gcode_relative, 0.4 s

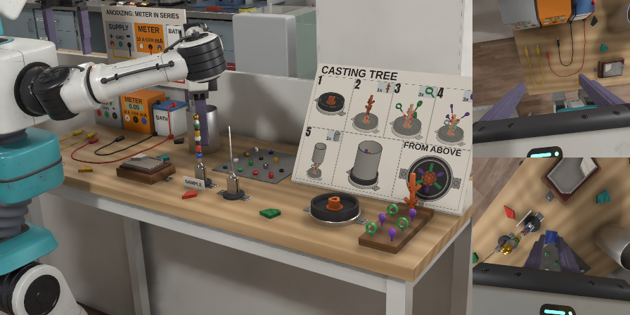R 420 -307 101, 0 -1 -100, 79 61 0, 29. L 415 148 299, 0 0 -100, 0 -100 0, 128. Base. Camera -844 -1363 658, 75 56 -35, 58 -81 -6

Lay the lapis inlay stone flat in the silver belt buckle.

T1 G91 G1 X-37.3 Y58.8 Z-8.3 A0.3 B0.1 C31.1 S0.0
